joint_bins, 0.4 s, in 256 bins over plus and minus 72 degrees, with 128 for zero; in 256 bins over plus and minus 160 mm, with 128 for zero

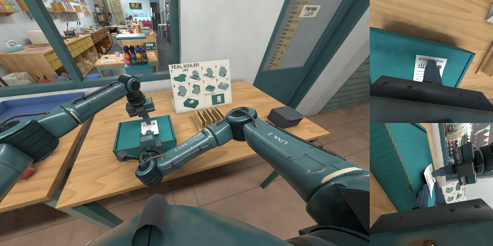R joints 76 5 -109 104 -3 -96 18, 495 60 107, 96 7 -26, 26 1 97, 16. L joints 80 15 -77 60 78 -85 48, 599 69 96, 9 -14 -99, 6 -99 15, 0. Torso joints 336. Base. Head -11 41. Camera 111 -17 491, 74 -15 -66, -20 -98 0

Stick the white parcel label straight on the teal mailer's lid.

133 141 127 144 127 125 128 46 131 131 126 134 131 127 132 0 129 128 128 128 128 128
